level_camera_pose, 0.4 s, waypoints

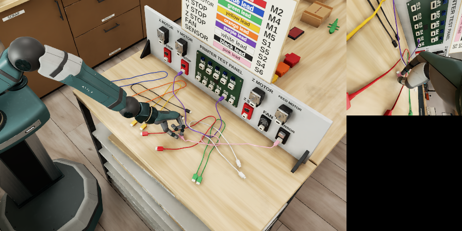R 12 989 685, 40 83 -38, 83 -16 54, 0, tips 15 38 123, 16 61 125, 7 44 69. Base. Camera 1009, -1 78 62, 100 1 0
R503747421540583462583484554000t500500500i500500500m500500500 B500500500

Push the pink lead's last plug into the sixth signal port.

R503747421541581458580490559002t500498500i500502500
